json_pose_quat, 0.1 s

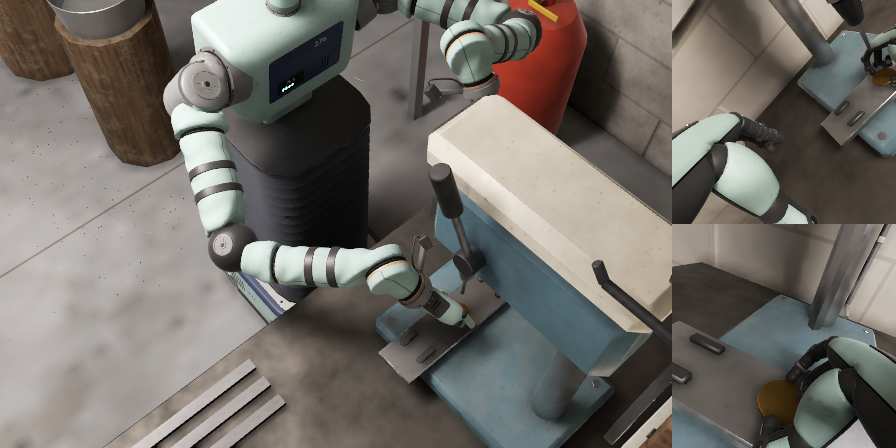R 670 -95 59, -1 50 -87, 100 2 -1, 24, tips 14 14 91, 13 64 92, 5 37 57. L 528 98 236, 0 0 -100, -100 0 0, 81, tips 13 10 103, 18 -89 104, 3 -90 105. Camera 1024 -631 1292, -44 33 -83, 64 77 -3
{"right": {"position": [0.670, -0.095, 0.059], "rotation": [0.186, -0.678, -0.688, -0.179], "gripper": 0.024, "thumb": [0.014, 0.014, 0.091], "index": [0.013, 0.064, 0.092], "middle": [0.005, 0.037, 0.057]}, "left": {"position": [0.528, 0.098, 0.236], "rotation": [0.001, 0.707, -0.707, -0.001], "gripper": 0.081, "thumb": [0.013, 0.010, 0.103], "index": [0.018, -0.089, 0.104], "middle": [0.003, -0.090, 0.105]}}

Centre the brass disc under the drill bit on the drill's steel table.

{"right": {"position": [0.670, -0.093, 0.054], "rotation": [0.186, -0.678, -0.688, -0.180], "gripper": 0.021, "thumb": [0.013, 0.015, 0.090], "index": [0.013, 0.061, 0.091]}, "left": {"position": [0.528, 0.097, 0.236], "rotation": [0.000, 0.707, -0.707, -0.001]}}
